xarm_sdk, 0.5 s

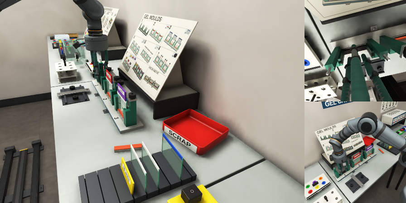R 583 255 55, 0 -1 -100, 49 -87 0, 40. Base. Camera 410 -656 399, 40 79 -47, 90 -44 2
arm.set_servo_cartesian([583.5, 255.4, 54.7, 179.8, 0.3, 29.7])
arm.set_gripper_position(266)
base.move(0.0, 0.0, 0.0)

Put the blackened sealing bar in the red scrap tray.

arm.set_servo_cartesian([583.4, 255.5, 34.8, 179.9, 0.0, 29.7])
